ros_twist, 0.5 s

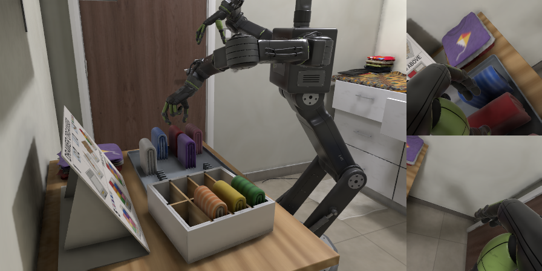R 363 -189 425, 0 0 -100, 100 0 0, 96, tips 15 -12 123, 21 106 124, 4 106 125, -13 107 122, -28 104 102. L 526 113 144, 0 0 -100, -95 -31 0, 46, tips 15 -17 124, 24 -77 125, 7 -77 125, -10 -40 66, -21 -39 59. Base. Camera 507 1311 488, -7 -94 -32, -100 7 0

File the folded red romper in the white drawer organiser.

right_twist: {linear: {x: 0.000, y: 0.000, z: 0.000}, angular: {x: 0.00, y: 0.00, z: 0.00}}
right_gripper: {position: 0.096}
right_thumb: {thumb_x: 0.000, thumb_y: 0.000, thumb_z: 0.000}
right_index: {index_x: 0.000, index_y: 0.000, index_z: 0.000}
right_middle: {middle_x: 0.000, middle_y: 0.000, middle_z: 0.000}
right_ring: {ring_x: 0.000, ring_y: 0.000, ring_z: 0.000}
right_little: {little_x: 0.000, little_y: 0.000, little_z: 0.000}
left_twist: {linear: {x: 0.001, y: 0.000, z: -0.072}, angular: {x: 0.00, y: 0.00, z: 0.00}}
left_gripper: {position: 0.050}
left_thumb: {thumb_x: 0.000, thumb_y: 0.000, thumb_z: 0.000}
left_index: {index_x: 0.000, index_y: 0.000, index_z: 0.000}
left_middle: {middle_x: 0.000, middle_y: 0.000, middle_z: 0.000}
left_ring: {ring_x: 0.000, ring_y: 0.000, ring_z: 0.000}
left_little: {little_x: 0.000, little_y: 0.000, little_z: 0.000}
cmd_vel: {linear: {x: 0.000, y: 0.000}, angular: {z: 0.000}}
